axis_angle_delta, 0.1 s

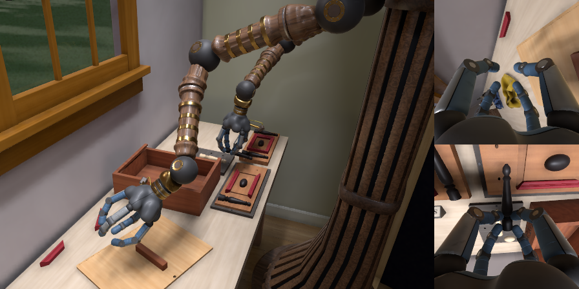R 489 20 112, 14 9 -99, 57 81 15, 33, tips 0 -22 178, 24 1 178, 1 31 177, -25 -2 178. L 517 732 147, 52 59 -62, 19 -79 -59, 50, tips 0 35 179, 35 0 178, 0 -34 179, -34 0 179. Base. Camera -123 1291 867, 42 -78 -46, -87 -49 5

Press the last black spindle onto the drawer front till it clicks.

right position: -4.2 -1.8 -2.5; rotation: -0.56 0.83 0.02 7.1; gripper: 1.8; thumb: 0.1 0.5 -0.2; index: -1.0 -0.6 -0.5; middle: -0.6 -0.8 -0.4; ring: 0.8 0.7 -0.4
left position: 0.0 0.0 -0.1; rotation: -0.50 0.83 0.25 0.1; gripper: 5.0; index: 0.0 0.0 0.0; middle: 0.0 0.0 0.0; ring: 0.0 0.0 0.0
base: 0.0 0.0 0.0
